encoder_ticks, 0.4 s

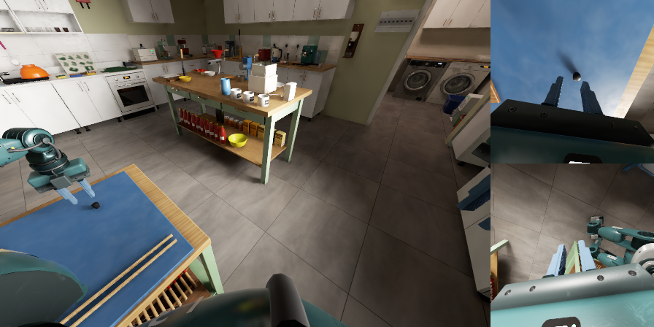R joints 0 134 10 121 -47 76 113, 331 -317 1092, -1 0 -100, -99 -11 1, 25. L joints 34 91 -42 82 -88 82 42, 357 600 896, -1 -1 -100, 77 -63 0, 34. Torso joints 371. Base. Head 11 39. Camera 114 16 1310, 77 15 -62, 19 -98 0
2045,3568,2164,3426,1515,2913,3335,25,2432,3080,1570,2985,1047,2985,2530,34,371,0,0,2048,2170,2486

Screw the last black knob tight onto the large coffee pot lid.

2045,3568,2164,3426,1515,2913,3335,25,2440,3043,1579,2967,1017,2999,2587,34,371,0,0,2048,2170,2486
